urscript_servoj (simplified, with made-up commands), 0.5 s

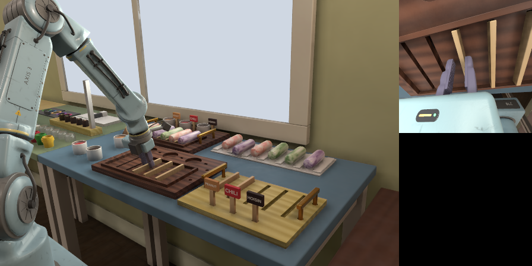R joints -41 32 -32 120 32 24 152, 521 125 36, 26 1 -96, 5 -100 0, 20. Torso joints 486. Base. Camera -89 -627 415, 72 63 -29, 65 -76 -5
servoj([-0.7197, 0.5540, -0.5549, 2.0969, 0.5585, 0.4231, 2.6581])
rq_move(185)
set_torso([0.486])
set_base([0.000, 0.000, 0.0000])

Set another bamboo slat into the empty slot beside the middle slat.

servoj([-0.7131, 0.4895, -0.6314, 2.0772, 0.4618, 0.5265, 2.6271])
set_base([0.000, 0.000, 0.0001])
